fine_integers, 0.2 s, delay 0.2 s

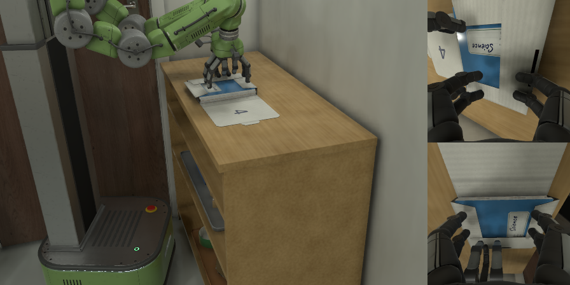R 484 12 59, -8 21 -97, -93 -37 0, 113, tips 19 -64 147, 18 65 147, -18 65 147, -18 -65 146. L 477 92 43, 15 -39 -91, -33 85 -42, 51, tips 18 33 132, 18 -33 133, -18 -33 133, -18 33 133. Base. Camera 591 -1445 545, -10 89 -44, 99 9 -5
48366,1214,5890,-24812,16818,2788,11290,1866,-6410,14701,1842,6480,14687,-1842,6476,14666,-1842,-6465,14643,47656,9156,4332,-5587,29402,-6427,5070,1837,3339,13179,1842,-3330,13293,-1842,-3320,13260,-1842,3312,13250,0,0,0

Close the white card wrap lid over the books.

45651,289,5972,-24667,16645,2337,11310,1873,-6402,14722,1842,6470,14696,-1842,6513,14657,-1842,-6502,14634,47648,9170,4101,-5575,29383,-6519,5207,1837,3523,13234,1842,-3359,13300,-1842,-3348,13268,-1842,3511,13450,5,-8,3
